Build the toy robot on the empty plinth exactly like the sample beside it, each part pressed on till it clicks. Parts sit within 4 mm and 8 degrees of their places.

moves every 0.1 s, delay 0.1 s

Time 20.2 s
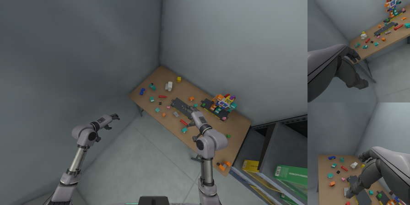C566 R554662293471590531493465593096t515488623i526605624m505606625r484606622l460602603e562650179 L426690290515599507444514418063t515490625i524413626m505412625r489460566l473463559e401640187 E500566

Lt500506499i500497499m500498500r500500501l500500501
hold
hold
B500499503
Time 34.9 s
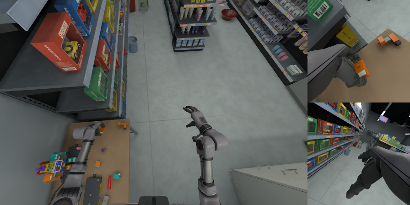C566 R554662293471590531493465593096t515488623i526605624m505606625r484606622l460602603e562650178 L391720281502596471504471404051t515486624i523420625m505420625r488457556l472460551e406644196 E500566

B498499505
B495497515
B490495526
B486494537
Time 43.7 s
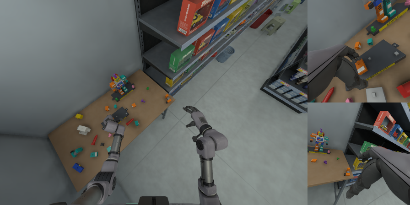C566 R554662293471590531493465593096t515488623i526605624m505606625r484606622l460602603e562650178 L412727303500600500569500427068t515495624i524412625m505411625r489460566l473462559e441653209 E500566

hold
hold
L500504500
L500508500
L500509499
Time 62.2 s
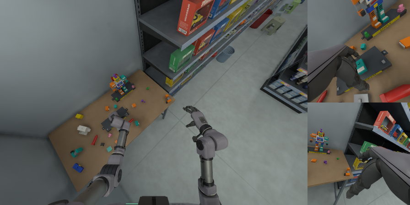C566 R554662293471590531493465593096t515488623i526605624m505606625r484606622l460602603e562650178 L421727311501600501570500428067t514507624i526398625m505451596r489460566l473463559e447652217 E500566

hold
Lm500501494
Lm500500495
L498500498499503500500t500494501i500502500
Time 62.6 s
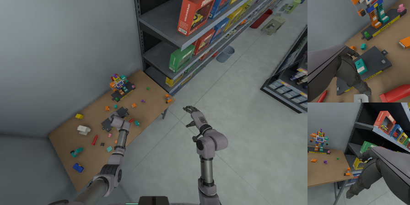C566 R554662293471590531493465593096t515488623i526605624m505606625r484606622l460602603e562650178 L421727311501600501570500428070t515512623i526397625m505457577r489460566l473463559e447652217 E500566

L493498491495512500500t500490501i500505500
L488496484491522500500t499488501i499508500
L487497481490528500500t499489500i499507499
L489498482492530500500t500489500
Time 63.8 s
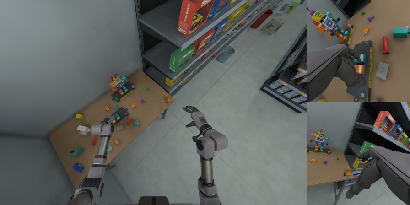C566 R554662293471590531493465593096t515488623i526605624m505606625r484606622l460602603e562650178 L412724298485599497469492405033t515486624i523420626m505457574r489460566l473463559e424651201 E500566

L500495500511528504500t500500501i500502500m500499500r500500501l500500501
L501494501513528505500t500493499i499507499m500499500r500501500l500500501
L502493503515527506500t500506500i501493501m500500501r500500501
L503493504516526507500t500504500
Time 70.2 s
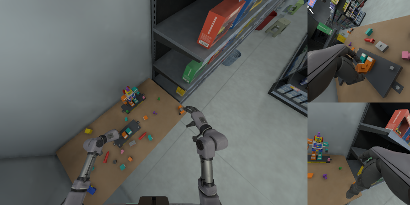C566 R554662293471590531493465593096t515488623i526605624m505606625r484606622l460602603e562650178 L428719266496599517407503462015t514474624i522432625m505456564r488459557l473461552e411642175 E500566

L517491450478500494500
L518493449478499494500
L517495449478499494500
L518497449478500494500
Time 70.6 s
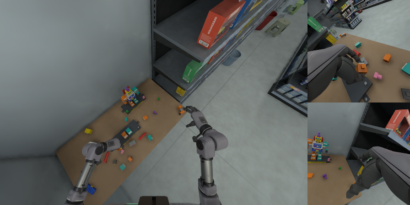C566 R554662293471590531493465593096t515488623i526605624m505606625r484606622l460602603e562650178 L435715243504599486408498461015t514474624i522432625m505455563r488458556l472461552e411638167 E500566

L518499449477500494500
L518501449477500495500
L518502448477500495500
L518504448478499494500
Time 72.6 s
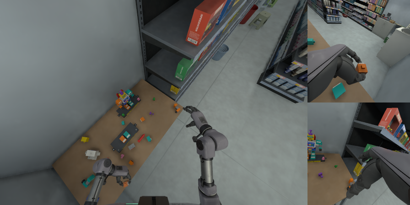C566 R554662293471590531493465593096t515488623i526605624m505606625r484606622l460602603e562650178 L452718193519564426407487465016t516475624i522433626m505455563r488457556l472460551e425638158 E500566

B510526430
B510529424
B510530421
B511530419
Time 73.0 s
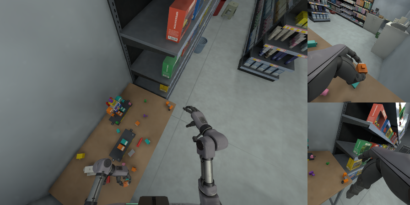C566 R554662293471590531493465593096t515488623i526605624m505606625r484606622l460602603e560650177 L452718193519564426407487465016t516475624i522433626m505455563r488457556l472460551e423638161 E500566

B512530417
B512531416
B511532415
B511531416
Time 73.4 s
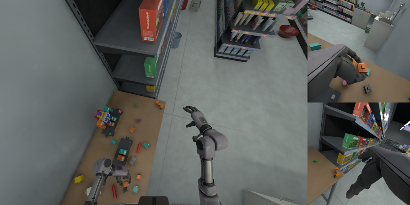C566 R554662293471590531493465593096t515488623i526605624m505606625r484606622l460602603e560650177 L452718193519564426407487465016t516475624i522433626m505455563r488457556l472460551e423638161 E500566

B511529420
B511529422
B510527427
B508525432
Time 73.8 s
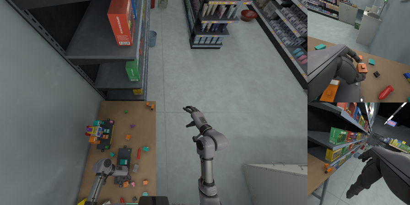C566 R554662293471590531493465593096t515488623i526605624m505606625r484606622l460602603e562650178 L452718193519564426407487465016t516475624i522433626m505455563r488457556l472460551e425638158 E500566

B507522440
B506520448
B506517455
Lt502486497 B505513465
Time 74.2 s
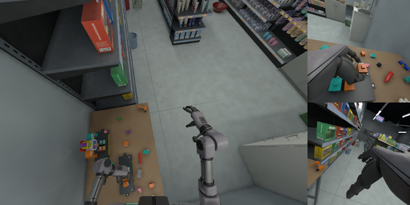C566 R554662293471590531493465593096t515488623i526605624m505606625r484606622l460602603e561650178 L452718193519564426407487465016t516475624i522433626m505455563r488457556l472460551e424638159 E500566

B503510473
B502506483
B501503492
hold
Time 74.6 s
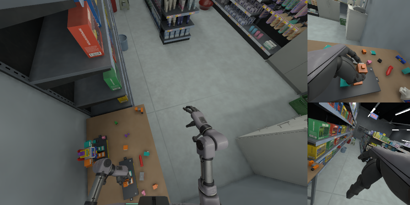C566 R554662293471590531493465593096t515488623i526605624m505606625r484606622l460602603e562650178 L452718193519564426407487465016t515475624i522433626m505455563r488457556l472460551e425638158 E500566

hold
hold
hold
hold
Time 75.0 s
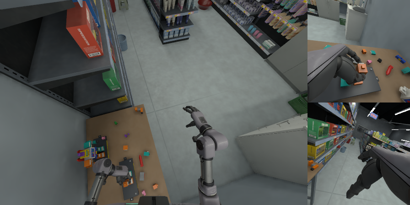C566 R554662293471590531493465593096t515488623i526605624m505606625r484606622l460602603e562650178 L452718193519564426407487465016t515475624i522433626m505455563r488457556l472460551e425638158 E500566

L500508495500498500500
L500516492500497500500
L500516493
L500511497500499500500
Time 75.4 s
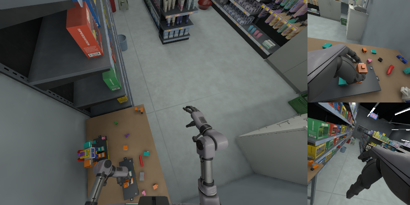C566 R554662293471590531493465594096t515488623i526605624m505606625r484606622l460602603e562650178 L452722191521564426408487463016t515475624i522433626m505455563r488457556l472460551e426638158 E500566

L499506500
L499502500
hold
hold
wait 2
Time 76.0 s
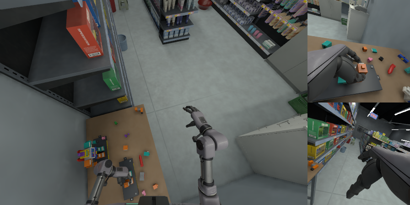C566 R554662293471590531493465593096t515488623i526605624m505606625r484606622l460602603e562650178 L452724191521564426408487462016t515475624i522433626m505455563r488457556l472460551e426639159 E500566

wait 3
L499503500501499500500
L498505500502498501500
L498505500
L500503500
L501503500
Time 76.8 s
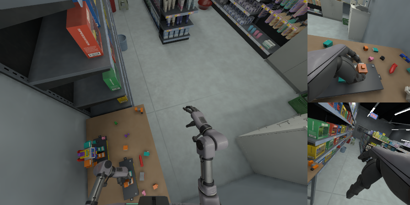C566 R554662293471590531493465593096t515488623i526605624m505606625r484606622l460602603e562650178 L451726190522565428409487461016t515475624i522433626m505455563r488457556l472460551e426639159 E500566

L500504500
L500504500
L500504500
L500503500
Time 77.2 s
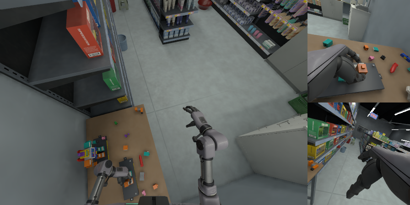C566 R554662293471590531493465593096t515488623i526605624m505606625r484606622l460602603e562650178 L452727191522565428409487460016t515475624i522433626m505455563r488457556l472460551e426640160 E500566

hold
hold
hold
hold
hold
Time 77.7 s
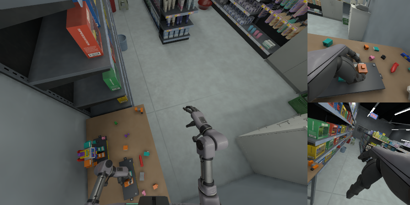C566 R554662293471590531493465593096t515488623i526605624m505606625r484606622l460602603e562650178 L452728191522566428409487460017t515476624i522433626m505455563r488457556l472460551e426640160 E500566

hold
Lt501493498i500507498
L500501500t501500500i500501500
Lt500501500i500499500
hold
Lt500501500i500499500
Li500499500
Lt500505500i501495500m500500501
Lt500504500m500501505r500502504l500501504
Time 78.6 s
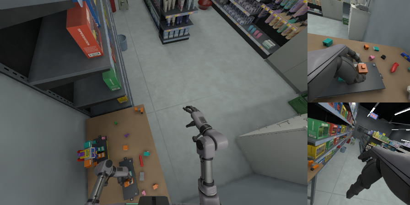C566 R554662293471590531493465593096t515488623i526605624m505606625r484606622l460602603e562650178 L452728191522566428409487460021t515479625i523430626m505455563r488457556l472460551e427640160 E500566

Lm500502507r500501505
Lt499500500i500499500m500502508r500501505l500501504
L500495500t500502500i500498500m500500506r500501505l500501504
L499486499i500498500m500499504r500501504l500501504
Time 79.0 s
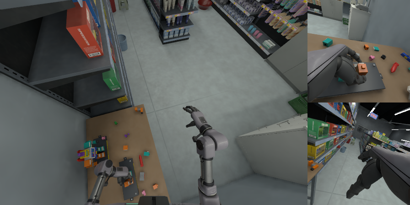C566 R554662293471590531493465593096t515488623i526605624m505606625r484606622l460602603e562650178 L452728191522566428409487460025t515481625i523426626m505457572r488459562l473461556e426640160 E500566

L494481497r500501504l500501504
L486481495m500500501
L482485494m500500501
L483491494
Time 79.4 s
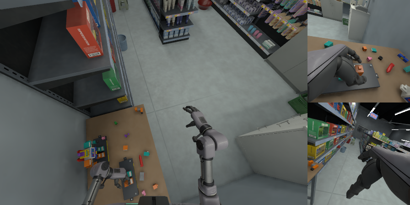C566 R554662293471590531493465593096t515488623i526605624m505606625r484606622l460602603e562650178 L448721189522566428409487461027t515483625i523424626m505457574r489460566l473462560e422636156 E500566

L489496496
L495498498
hold
hold
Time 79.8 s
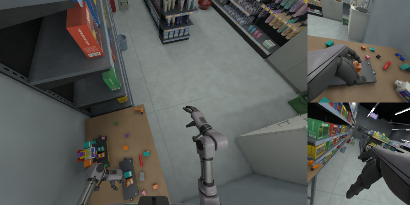C566 R554662293471590531493465593096t515488623i526605624m505606625r484606622l460602603e562650178 L444719188522566428409487460028t515483625i523424626m505456574r489460566l473462560e415633155 E500566

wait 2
L499505501
L499509502
L499509501
L500507500
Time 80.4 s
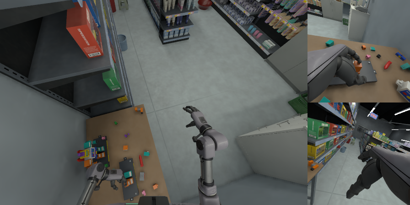C566 R554662293471590531493465593096t515488623i526605624m505606625r484606622l460602603e562650178 L444721188522565428409487460028t515483625i523424626m505456574r489460566l473462560e416634156 E500566

L499508501500500502500
L499509501500500503500i500497501
L499510501500500504500
L498511501501500505500i500496501
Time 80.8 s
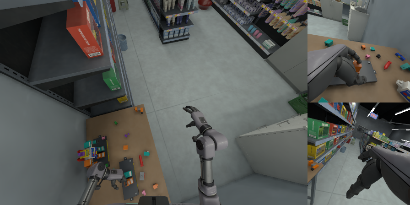C566 R554663293471590531493465594096t515488623i526605624m505606625r484606622l460602603e562650178 L444722188523564427409488461026t515483625i523426625m505456574r489460566l473462560e417635158 E500566

L498513501501500506500
L498514501i501495501
L498514501501499507500
Li501493502
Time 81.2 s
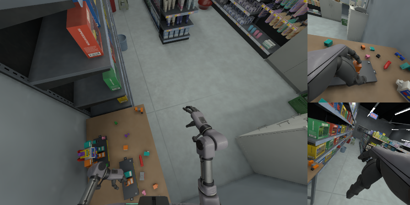C566 R554663293471590531493465594096t515488623i526605624m505606625r484606622l460602603e562650178 L444722188522564427408488462026t515483625i523427624m505456574r489460566l473462560e418635158 E500566

L497511502501499505500
R501499501 L501500501500500500500
Li501493502
R500499501
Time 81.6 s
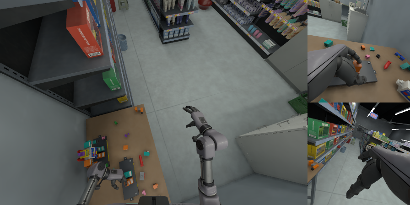C566 R554663293471590531493465594096t515488623i526605624m505606625r484606622l460602603e562650178 L444721188523564427408491462028t515483625i523423626m505456574r489460566l473462560e417635158 E500566

hold
hold
L500499500
L500497499500499502500
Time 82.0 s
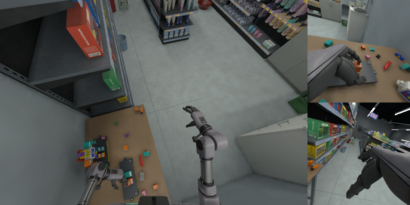C566 R554662293471590531493465593096t515488623i526605624m505606625r484606622l460602603e562650178 L445721188523565427408489462028t515483625i523423626m505456574r489460566l473462560e417635157 E500566

L499495499500499503500
L498494499i500502499
Li500504499
hold
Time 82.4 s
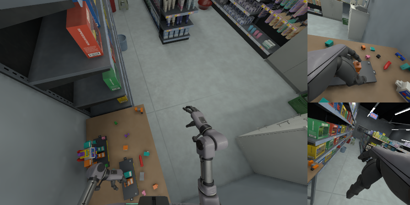C566 R554662293471590531493465593096t515488623i526605624m505606625r484606622l460602603e562650178 L444719188521565427409486461029t515483625i523421626m505456574r489460566l473462560e416633155 E500566

hold
L500500500
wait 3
L503501522504496505500t500503500i500498500
L506501543507492509500
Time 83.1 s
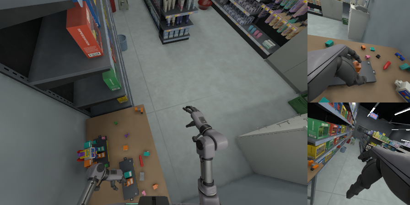C566 R554663293471590531493465593096t515488623i526605624m505606625r484606622l460602603e562650178 L444719188521566428409486460028t515483625i523424626m505456574r489460566l473462560e416634156 E500566

L508499555509490511500t500502500
L508497555510490510500
L507493553510489509500
L505491553510489508500
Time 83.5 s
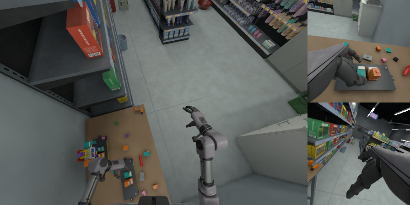C566 R554663293471590531493465593096t515488623i526605624m505606625r484606622l460602603e561650178 L447719208520576438417480448031t515486625i523422626m505456574r489460566l473462560e420637159 E500566

L504488553510488508500
L504485553511487507500
L504482551511487505500
L503479550511487505500
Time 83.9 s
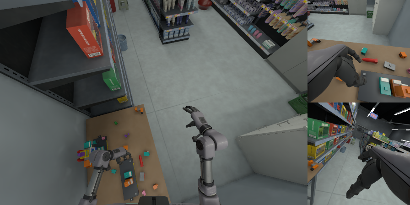C566 R554663293471590531493465593096t515488623i526605624m505606625r484606622l460602603e561650178 L449714233521587456432481430031t515486625i523422626m505456574r489460566l473462560e425642164 E500566

L502476550511487504500
L502474548512487503500
L500472546512486502500
L500470543512486501500
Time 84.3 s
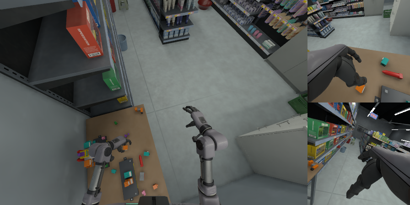C566 R554663293471590531493465593096t515488623i526605624m505606625r484606622l460602603e561650178 L450704255523594474447490416031t515486625i523422626m505456574r489460566l473462560e429645168 E500566

L499467542512486500500
L499465540512487500500
L498463538512487499500
L497460537513487499500
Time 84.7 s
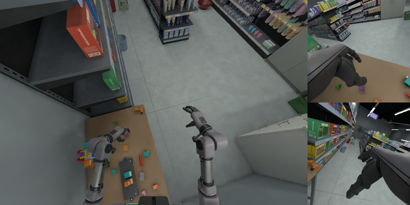C566 R554663293471590531493465593096t515488623i526605624m505606625r484606622l460602603e562650178 L450692271526596493463503407031t515486625i523422626m505456574r489460566l473462560e432647172 E500566

R500500500 L496459534513487498500
L496457532513487497500
L495456529514487496500
L495457526513488496500
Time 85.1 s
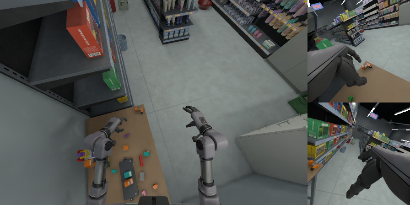C566 R554663293471590531493465593096t515488623i526605624m505606625r484606622l460602603e562650178 L448672288528594518483524404031t515486625i523422626m505456574r489460566l473462560e437649178 E500566

L497472516508493498500
hold
hold
hold
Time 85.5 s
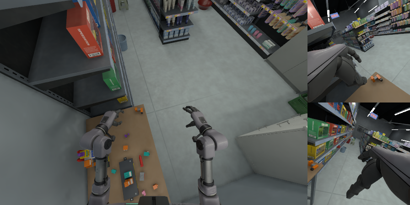C566 R554663293471590531493465593096t515488623i526605624m505606625r484606622l460602603e562650178 L447663294529591530492533406031t515486625i523422626m505456574r489460566l473462560e440650180 E500566

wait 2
Rr500499500
Rr502480501l502492504
Rr504448487l508464505
Rr505438457l512440485
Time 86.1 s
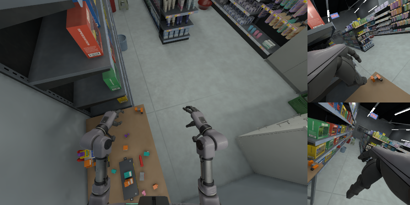C566 R554663293471590531493465593096t515488623i526605624m505606625r485593623l461596606e562650178 L447663294529591530492533406031t515486625i523422626m505456574r489460566l473462560e440650180 E500566

Rr503460447l510448457
Rr500487461l504475455
Rl500496475
Rr500500495l500501491
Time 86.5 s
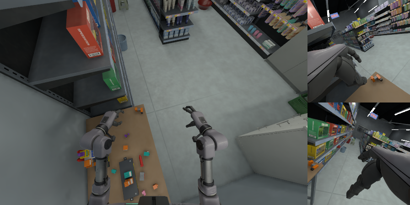C566 R554663293471590531493465593096t515488623i526605624m505606625r489540569l473537565e562650178 L447663294529591530492533406031t515486625i523422626m505456574r489460566l473462560e440650180 E500566

R500503501500499499500t500501501i500499501m500498500l500501496
R500520505502492492500t500505501i500495501m500495500
R500539510503485485500t500508501i499492501m500492500l500500499
R500550513504480481500t500510501i499491500m500490500
